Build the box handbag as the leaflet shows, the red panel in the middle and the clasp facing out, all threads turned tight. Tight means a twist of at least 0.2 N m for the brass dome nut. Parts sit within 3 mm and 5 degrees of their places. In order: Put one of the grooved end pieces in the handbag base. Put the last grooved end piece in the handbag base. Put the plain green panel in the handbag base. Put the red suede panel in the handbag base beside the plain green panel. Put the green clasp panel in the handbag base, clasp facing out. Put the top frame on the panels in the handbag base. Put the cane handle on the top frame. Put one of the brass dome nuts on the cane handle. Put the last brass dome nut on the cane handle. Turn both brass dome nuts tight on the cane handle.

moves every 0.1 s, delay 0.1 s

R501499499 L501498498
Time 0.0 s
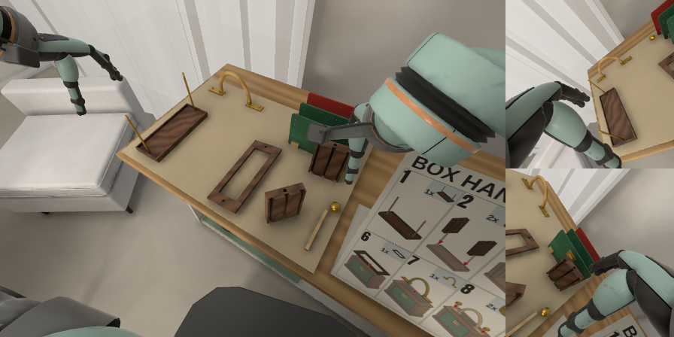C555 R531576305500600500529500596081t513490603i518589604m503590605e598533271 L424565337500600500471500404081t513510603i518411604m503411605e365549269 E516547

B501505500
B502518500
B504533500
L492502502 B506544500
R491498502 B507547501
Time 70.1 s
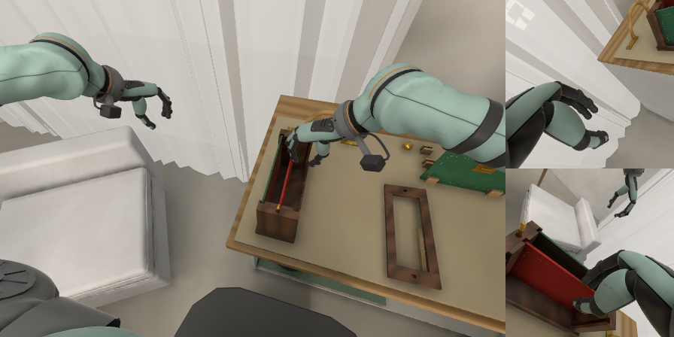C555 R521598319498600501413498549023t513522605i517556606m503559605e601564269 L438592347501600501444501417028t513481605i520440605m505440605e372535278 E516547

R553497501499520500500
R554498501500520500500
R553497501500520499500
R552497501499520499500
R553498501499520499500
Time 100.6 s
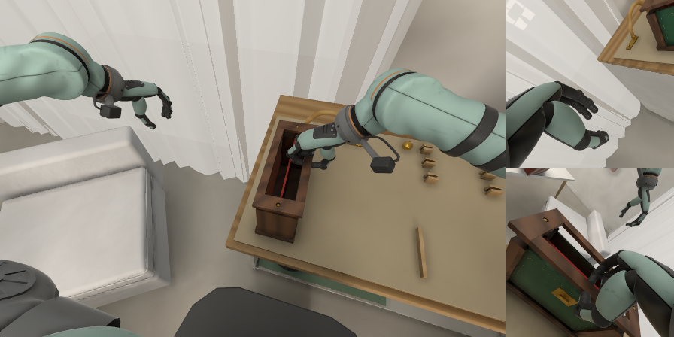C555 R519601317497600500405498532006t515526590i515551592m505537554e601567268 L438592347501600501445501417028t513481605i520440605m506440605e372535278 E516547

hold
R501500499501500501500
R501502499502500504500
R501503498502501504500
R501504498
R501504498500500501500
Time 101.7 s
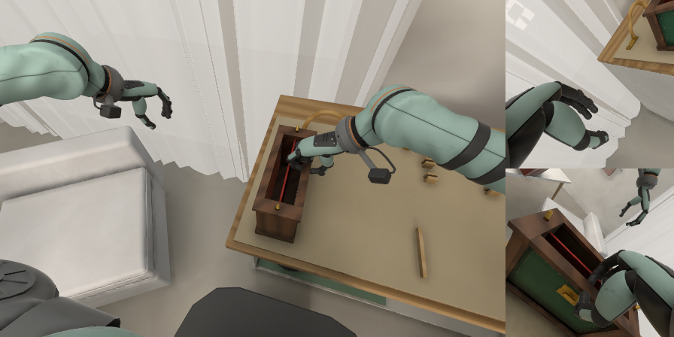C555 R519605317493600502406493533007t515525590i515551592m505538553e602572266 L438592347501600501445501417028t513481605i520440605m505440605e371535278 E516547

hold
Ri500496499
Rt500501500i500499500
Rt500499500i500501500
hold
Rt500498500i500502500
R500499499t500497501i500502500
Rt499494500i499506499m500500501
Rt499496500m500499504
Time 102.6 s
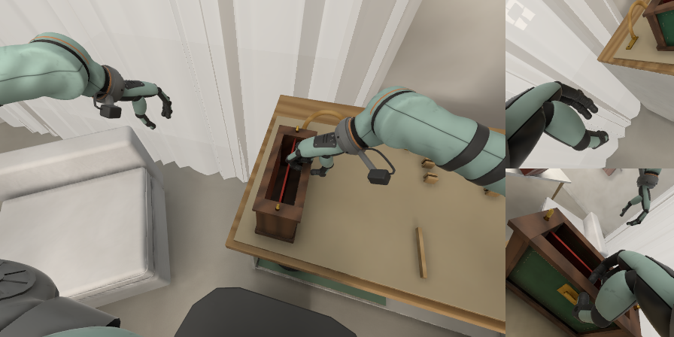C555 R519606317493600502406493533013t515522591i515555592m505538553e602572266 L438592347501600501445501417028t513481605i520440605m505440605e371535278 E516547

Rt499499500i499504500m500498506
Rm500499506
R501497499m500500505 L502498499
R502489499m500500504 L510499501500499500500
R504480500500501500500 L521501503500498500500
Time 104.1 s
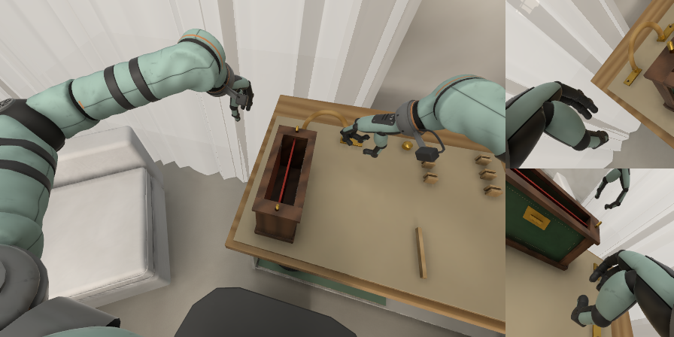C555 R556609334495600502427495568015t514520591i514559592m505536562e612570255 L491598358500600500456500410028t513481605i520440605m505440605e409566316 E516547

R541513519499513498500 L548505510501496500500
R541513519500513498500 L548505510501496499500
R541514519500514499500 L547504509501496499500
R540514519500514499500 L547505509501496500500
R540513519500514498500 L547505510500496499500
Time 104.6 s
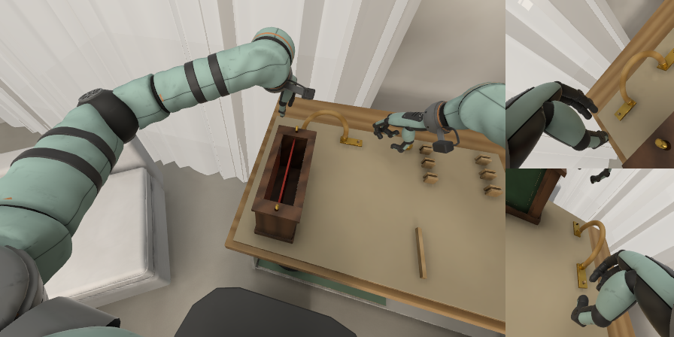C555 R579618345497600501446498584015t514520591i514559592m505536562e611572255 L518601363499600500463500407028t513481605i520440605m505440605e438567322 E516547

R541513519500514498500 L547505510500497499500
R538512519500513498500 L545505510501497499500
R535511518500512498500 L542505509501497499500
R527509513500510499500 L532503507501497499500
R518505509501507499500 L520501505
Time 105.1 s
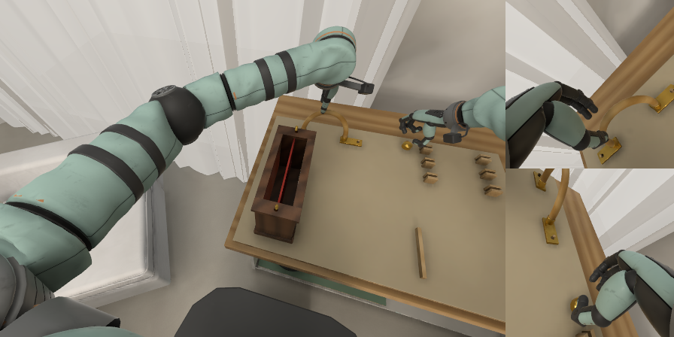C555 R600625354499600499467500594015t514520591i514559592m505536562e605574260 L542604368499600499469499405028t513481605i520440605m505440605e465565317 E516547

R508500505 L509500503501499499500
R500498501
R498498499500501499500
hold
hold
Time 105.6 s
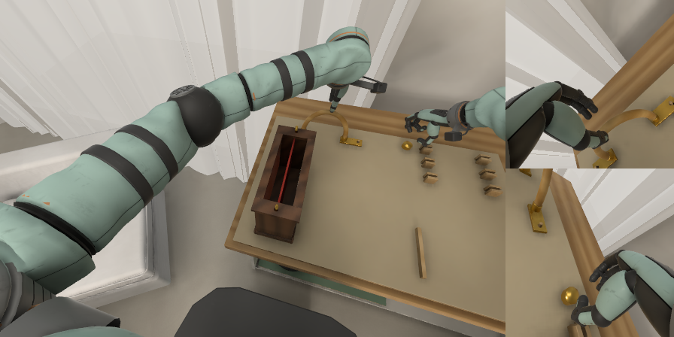C555 R603626356500600500471500596015t514520591i514559592m505536562e604574262 L545604369500600500469500405028t513481605i520440605m505440605e469564316 E516547

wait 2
R497497499
R496497499 L497499499
hold
L498498499
hold
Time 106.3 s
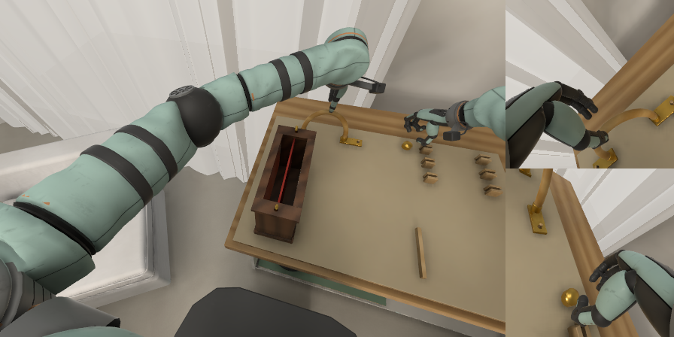C555 R602626356500600500471500596015t514520591i514559592m505536562e604574262 L545604369500600500469500405028t513481605i520440605m505440605e469564316 E516547

hold
L498506499
L498513499
L498514499
L498511499
L498506498
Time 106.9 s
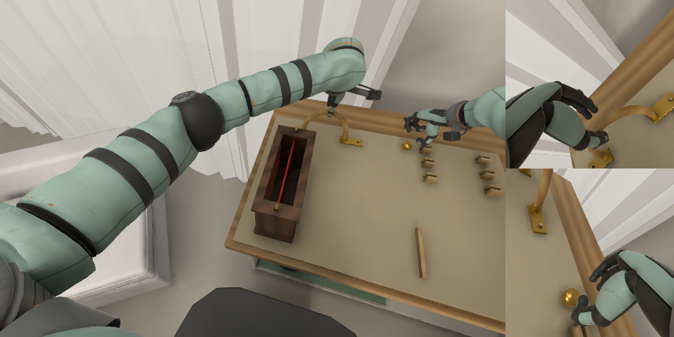C555 R602626356500600500471500596015t514520591i514559592m505536562e604574262 L545609370500600500470500405028t513481605i520440605m505440605e469566315 E516547

hold
hold
Lt500496500i500502500m500502500
Lt500494500i500505500m500505500
hold
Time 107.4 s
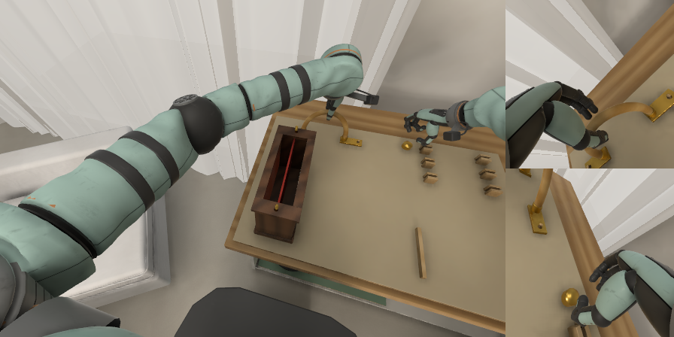C555 R602626356500600500471500596015t514520591i514559592m505536562e604574262 L544611369500600500469500405024t513478605i520442605m505442605e469568315 E516547

Lt500495500i500505500m500505500
Lt500496500i500505500m500505500
Lt500495500i500505500m500505500
Lt500495500i500505500m500505500
Lt499500500i500505500m500505500
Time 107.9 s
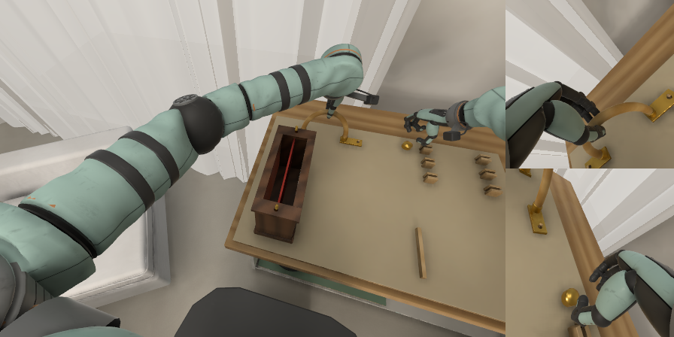C555 R602626356500600500471500596015t514520591i514559592m505536562e604574262 L544611369500600500469500405011t513473605i520449606m506449605e469568315 E516547

Lt500497499i500501500m500501500
Lt500492497i499502498m500502498
Lt501488496i499502498
Lt501490497m499503498
Li499505499m499505498
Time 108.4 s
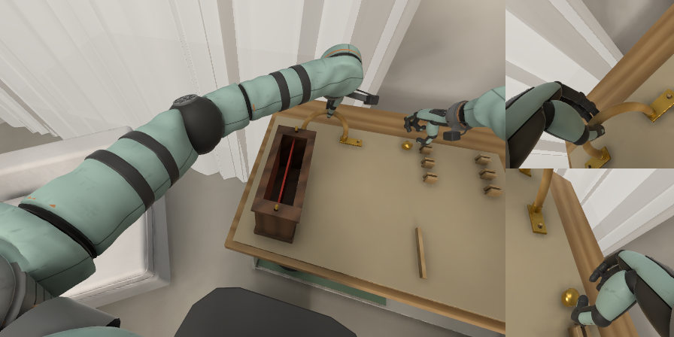C555 R602626356500600500471500596015t514520591i514559592m505536562e604573262 L544611369500600500469500405010t513471604i520449605m506449605e469568315 E516547

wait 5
L499497498
hold
hold
hold
Rt500499501i500501502m500500501
Rt500495507i500507509m499501510
Rt500484513i501518513m499510528
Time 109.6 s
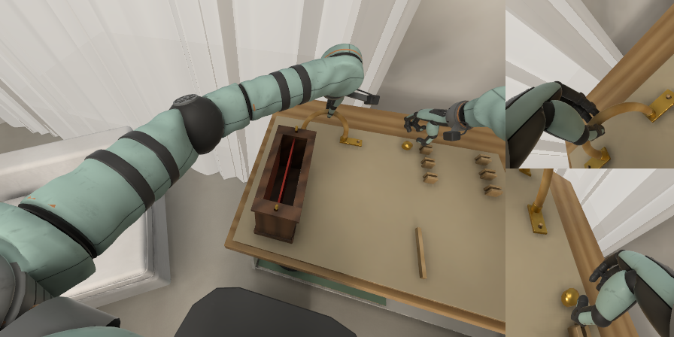C555 R602626356500600500471500596015t514520591i514559592m505536562e604574262 L545611369500600500469500405009t513472604i520450605m505450605e469567315 E516547

Rt501476512i504525510m499535539
Rt499475505i505519504m501546532
Rt498484500i503509500m501541515
Ri503504499m501525502
Rt499497499
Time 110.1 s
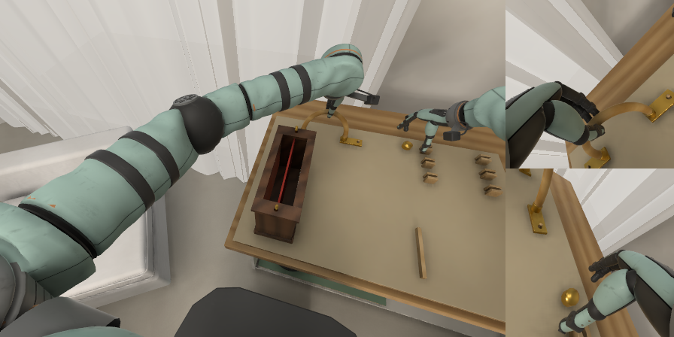C555 R602626356500600500471500596078t514492604i518587605m505579606e604574262 L545611369500600500469500405009t513472604i520450605m505450605e469567315 E516547

hold
Rt500505501i501494501m500494500 L498491499
Rt500511501i500488501m500488500 L498479499
Rt500516501i500488500m500489500 L495467494500502500500
Rt500513500i500490499m500489499 L490457487500505500500e484485509
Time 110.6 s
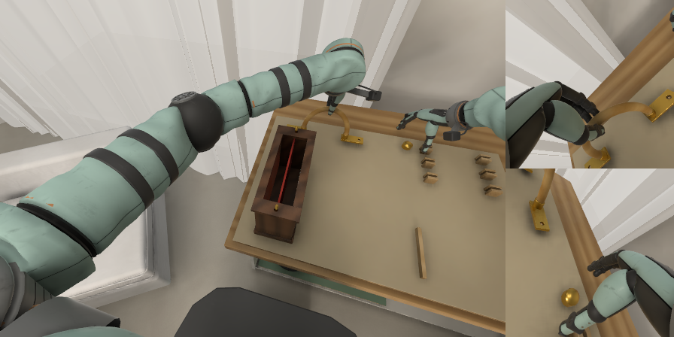C555 R602626356500600500471500596070t513497605i520579606m505581606e604573262 L544606369500600500469500405009t513472604i520450605m505450605e467565316 E516547

R498497498t500511500i500489500m500488500 L487452481500508500500e478483511
Rt500506500i500495500m500489500 L484452478499509500500
Rt500506500i500495500m500495500 L483453477499510500500
Rt500502500i500499500m501500500 L483453475499512500500
Rt500506500i500497500m500499500 L482458473499516500500
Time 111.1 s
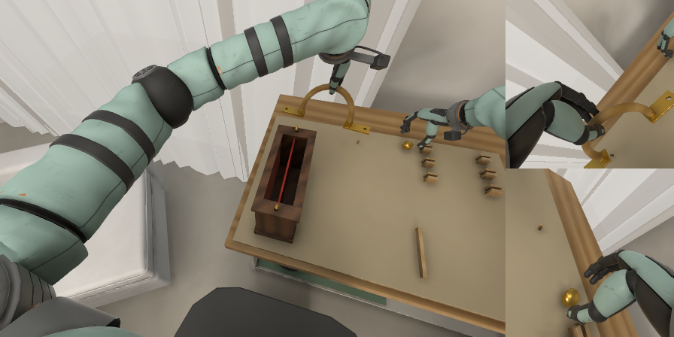C555 R602626356500600500471500596044t513511605i520568605m505567605e604573262 L537581358501600501454501411009t513472604i520450605m505450605e454556322 E516547

Rt500499500i500499500m500499500 L480467471500520501500t500492498
Rt500504500i500497500m500497500 L480477472499523501500
Rt500499500i500499500m500499500 L481485474499524500500
L483491476499523500500
Rt500499500 L484495476499523500500
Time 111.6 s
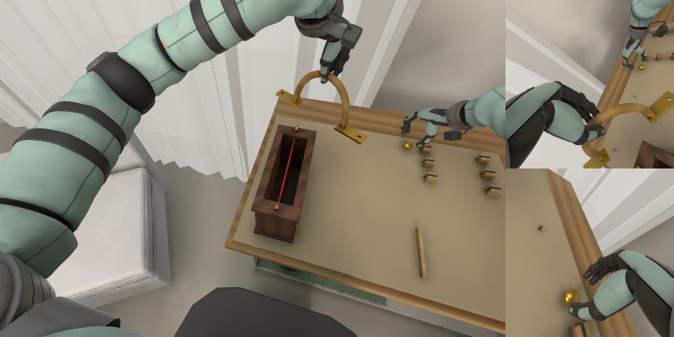C555 R602626356500600500471500596039t513514605i520565605m505566605e604573262 L528568345501600501426501433009t513472605i520450605m505450605e443554323 E516547

L484498477499524500500
L485500478499524501500
L485501478499524501500
L485501478499524500500
L485501478499523500500
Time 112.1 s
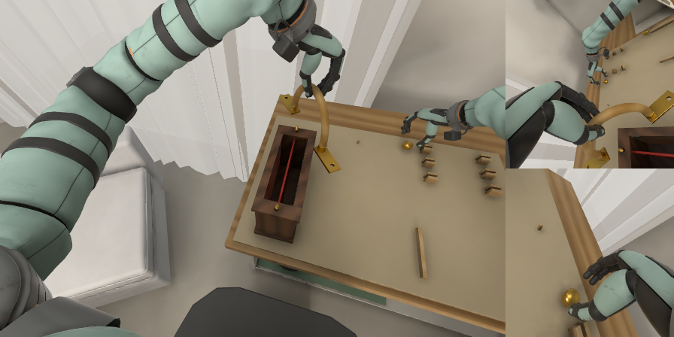C555 R602626356500600500471500596040t513513605i520565605m505566605e604573262 L520568333500600501404500472009t512472605i520450605m505450605e433559323 E516547

L485501478500523500500e494513497
L486501478500523500500
L486501478499523500500
L488501482499520500500
L491500487499515500500
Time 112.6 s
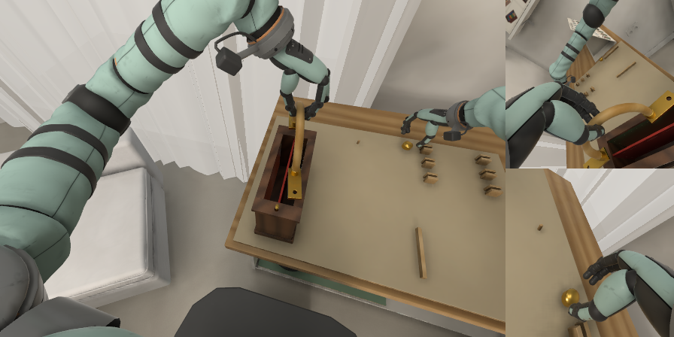C555 R602626356500600500471500596040t513513605i520565605m505566605e604574262 L512569322501600501401501515009t512472605i520450605m505450605e428565321 E516547

L495500492499509501500
L498499496
hold
hold
hold
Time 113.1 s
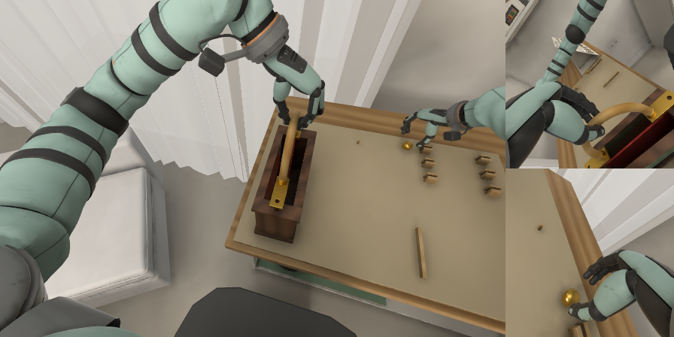C555 R602626356500600500471500596040t513513605i520565605m505566605e604573262 L510570318500600500404501530009t512472605i520450605m505450605e428565321 E516547

hold
L499499499
hold
hold
hold
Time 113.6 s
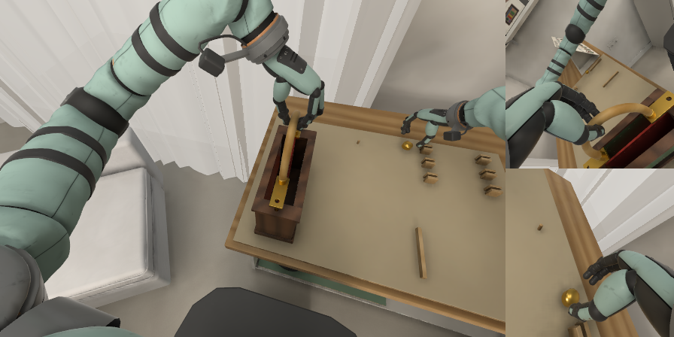C555 R602626356500600500471500596040t513513605i520565605m505566605e604573262 L510570318500600500404500529009t512472605i520450605m505450605e428566321 E516547

L500500498
L500502498
L499503498
L499504499
L499504499
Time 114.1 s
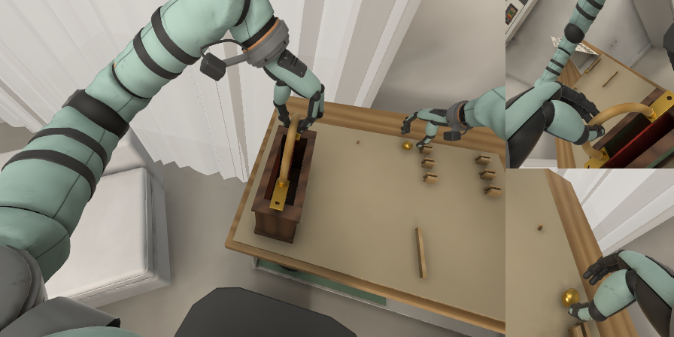C555 R602626356500600500471500596040t513513605i520565605m505566605e604573262 L510572318500600500404500530009t512472605i520450605m505450605e427567321 E516547

L499504499
L499503499
L499503499
L499503499
hold
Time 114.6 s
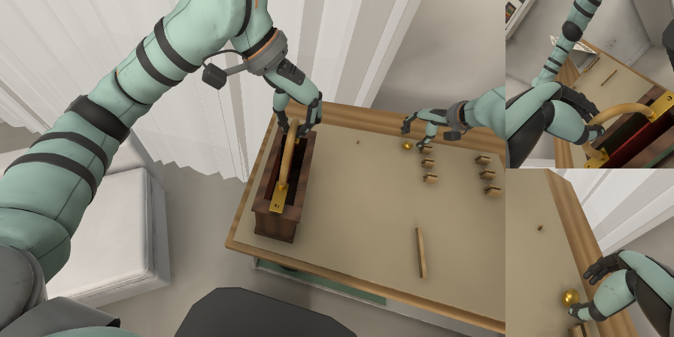C555 R602626356500600500471500596040t513513605i520565605m505566605e604573262 L510575318500600500404501529009t512472605i520450605m505450605e427569320 E516547

hold
Lm500503499
hold
hold
L500499499
L500501499
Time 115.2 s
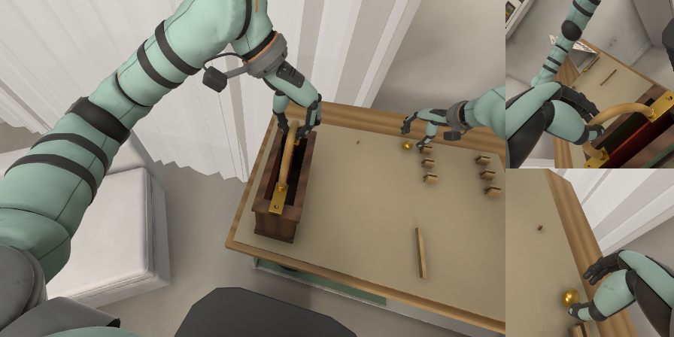C555 R602626356500600500471500596040t513513605i520565605m505566605e604573262 L510575318500600500404500529010t512472605i520450605m505450605e427569320 E516547

L499503499
L499504499500500499500
R499498499
L499500499i499504498m500504498
hold
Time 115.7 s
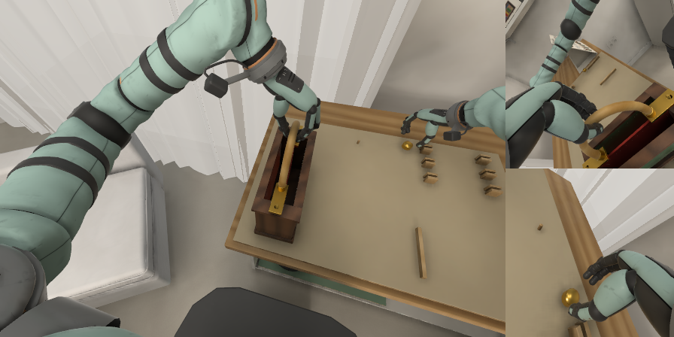C555 R602626356500600500471500596040t513513605i520565605m505566605e604573262 L510577318501600499404501529005t513469604i520451605m505451605e426572320 E516547

Lm500503499
Lm500501500
Lt500499500i500501500
Lt500501500i500499500m500499500
Lt500502500i500499500m500498500
Lt500502500i500498500m500497500
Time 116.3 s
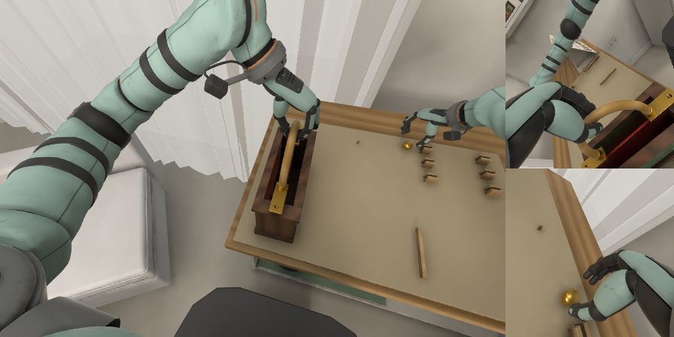C555 R602626356500600500471500596040t513513605i520565605m505566605e604573262 L510578318501600499404501529004t513468604i519452604m505452604e426572320 E516547

Lt500503500i500498500m500497500
Lt500503500i500497500m500497500
Lt500506500i500494500m500495500
Lt500506501i501494501m500495501
hold
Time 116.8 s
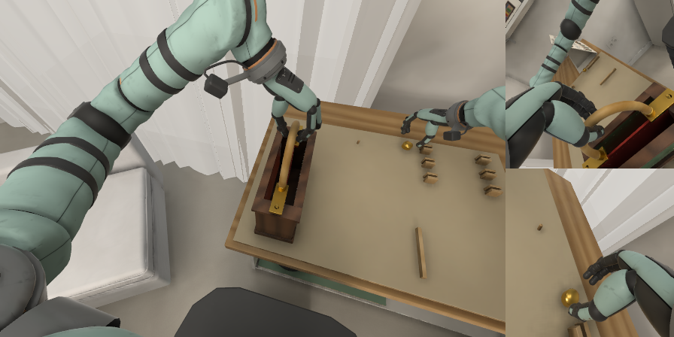C555 R602626356500600500471500596040t513513605i520565605m505566605e604574262 L510578318501600500404501529016t512475604i519446604m505446604e426572320 E516547

Lt500503501m500498501
L499495499
L499490498500500501500t500499500m500501500e504496502
L499491498501500501500t500493500i500504500m500505500
hold
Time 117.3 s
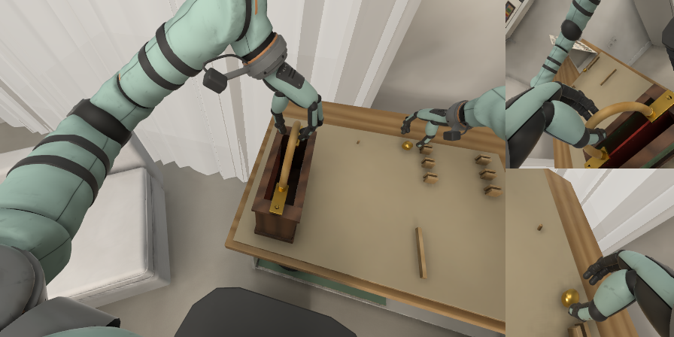C555 R602626356500600500471500596040t513513605i520565605m505566605e604573262 L510575318500600500404500529018t512476605i520445605m505446605e427570320 E516547

L499498499t500494500i500505500m500505500
Lt500496500i500505500
Lt500499499i500505500m500500499
Lt501495499i500501500m500502499
Lt501490497i499501499m500504498
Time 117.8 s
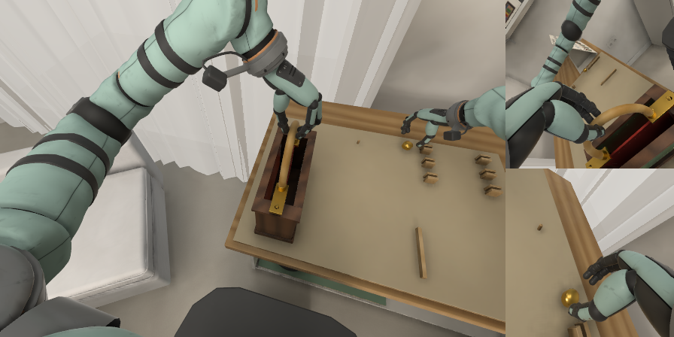C555 R602626356500600500471500596040t513513605i520565605m505566605e604573262 L510575318500600500404500529011t512473605i520449606m505449605e427570320 E516547

Lt501488497i499502499
Li499504499m500505499
L500499500500499500500i499505498m500505498
L500500500t501491497m499506498
L499500499500499500500
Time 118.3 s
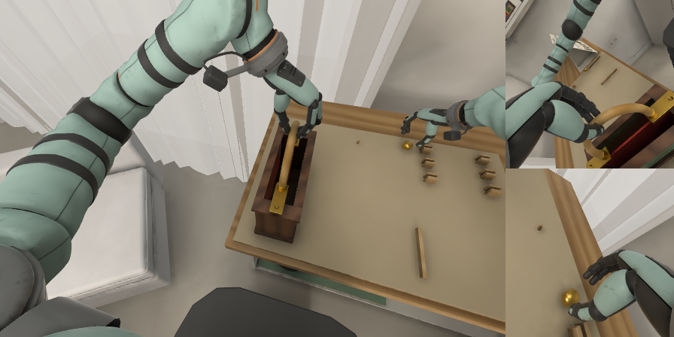C555 R602626356500600500471500596040t513513605i520565605m505566605e604573262 L510575318500600500404500529009t512471605i520449605m506449606e427570320 E516547

L499500499500499500500
L499500499500498500500
L499499499500499500500
L499499499500501500500t501490497i500503499m500505498
L499499499500502500500
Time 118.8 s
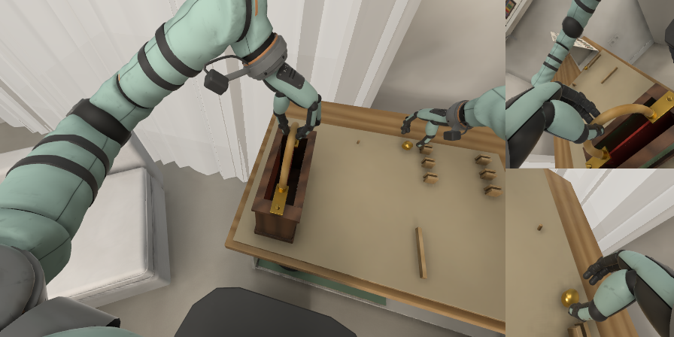C555 R602626356500600500471500596040t513513605i520565605m505566605e604573262 L510576318500600500404500527009t512471605i520449605m505449606e427570320 E516547

L500499499500502500500
L500499499500502500500
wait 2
Lt500493498i499502499m500504498
Lt500498500i500501500m500501500
Lt500501500i500499500m500499500
L499499499t500501500i500499500m500498500
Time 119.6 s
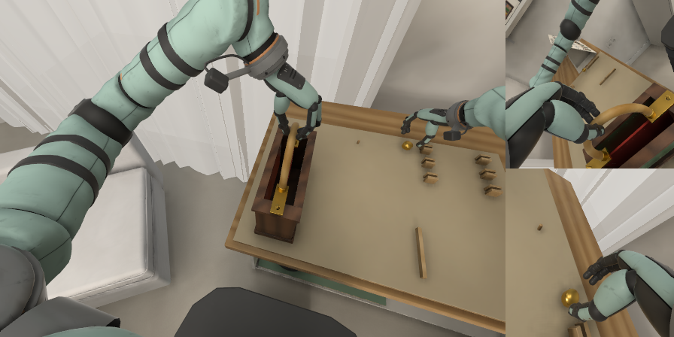C555 R602626356500600500471500596040t513513605i520565605m505566605e604573262 L510576319500600500405500530012t512473605i520448605m505448606e427570320 E516547

Lt500502500i500498500m500498500
Lt500502500i500497500m500497500
Lt500507499i500493500m500494500
hold
Li500497500
hold
